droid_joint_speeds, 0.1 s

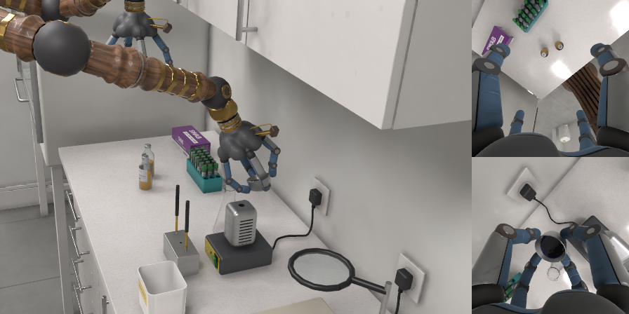R joints 48 85 -112 69 71 -46 -144, 914 -471 191, 46 -10 -88, -89 1 -46, 61, tips 0 -40 179, 41 0 179, 0 41 179, -40 0 178. L joints 15 67 -63 92 65 -116 156, 692 -22 380, 0 0 -100, 0 -100 0, 195, tips 0 110 179, 110 0 179, 0 -110 179, -110 0 179. Torso joints 591. Camera 278 -1676 904, 38 82 -43, 92 -40 6

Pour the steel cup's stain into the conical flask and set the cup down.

[0.00, 0.00, 0.00, 0.00, 0.00, 0.00, 0.00, 0.76, 0.000, 0.000, 0.000, 0.000, 0.000, 0.000, 0.000, 0.000, 0.000, 0.000, 0.000, 0.000, 0.00, 0.00, 0.00, 0.00, 0.00, 0.00, 0.00, 0.00, 0.000, 0.000, 0.000, 0.000, 0.000, 0.000, 0.000, 0.000, 0.000, 0.000, 0.000, 0.000, 0.000]
